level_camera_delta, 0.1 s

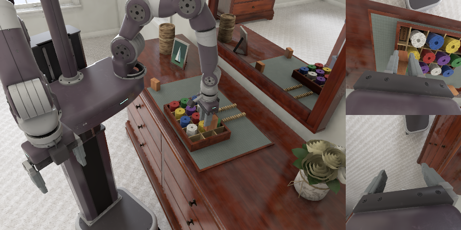R -257 516 379, 0 100 0, 65 0 76, 94. L 150 731 812, 0 100 1, -41 -1 91, 28. Base. Camera 877, 1 65 76, 100 -2 0

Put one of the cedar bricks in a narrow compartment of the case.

R500500501 L500505495499499500494 B500500500
